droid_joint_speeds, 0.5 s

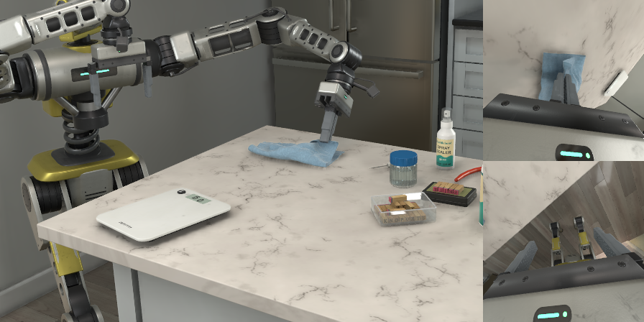R joints 116 18 -81 100 -62 101 -93, 341 -13 1093, 0 0 -100, 0 -100 0, 110. L joints -58 116 45 69 142 -66 19, 524 408 957, 29 -49 -82, 43 -70 57, 2. Torso joints 354. Camera 2022 -611 1523, -84 44 -32, 48 87 -5

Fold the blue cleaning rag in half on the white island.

[0.00, 0.00, 0.00, 0.00, 0.00, 0.00, 0.00, 0.00, -0.07, -0.03, 0.00, -0.06, 0.03, -0.01, -0.11, 0.96, 0.000]
